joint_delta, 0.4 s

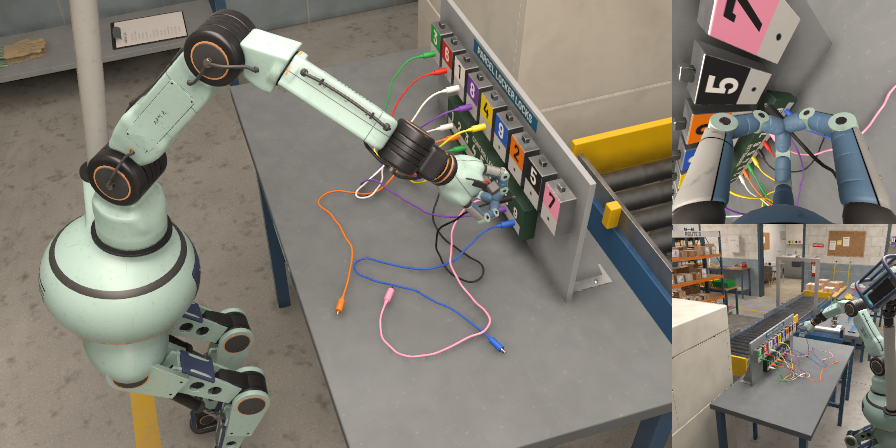R joints 35 26 85 57 34 105, 608 -309 1037, 70 0 -71, -71 -1 -70, 1, tips 0 -7 130, 8 3 133, -10 4 133. Torso joints 218. Base. Camera 71 -1322 2088, 16 70 -70, 96 -28 -6

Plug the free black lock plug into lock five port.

R498505495512497495499t500506497i487494490m513494491 B500500500
